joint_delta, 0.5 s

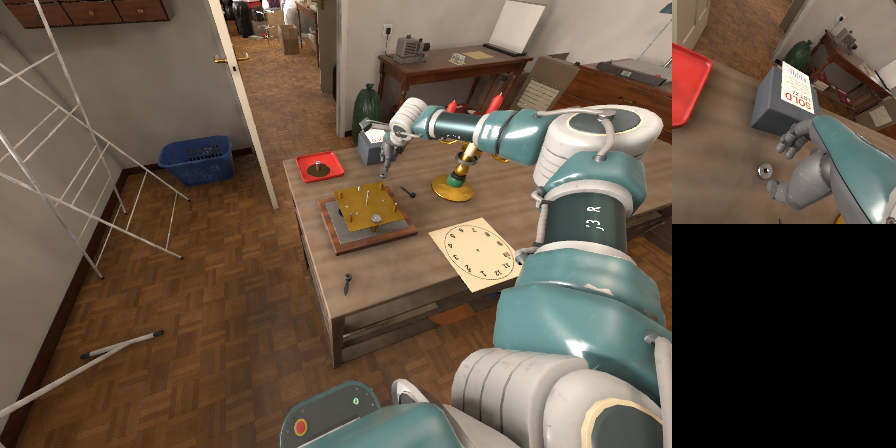R joints 106 56 -121 76 -108 49 -124, 668 -404 910, 0 1 -100, 91 -42 0, 35, tips 15 22 125, 24 72 125, 6 72 125, -10 40 66, -21 39 59. Torso joints 639. Base. Head -20 50. Camera 126 -31 1356, 60 -22 -77, -34 -94 0

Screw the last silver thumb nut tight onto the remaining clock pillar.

R470490498486487475518500t500500500i500500500m500500500r500500500l500500500 B500500500
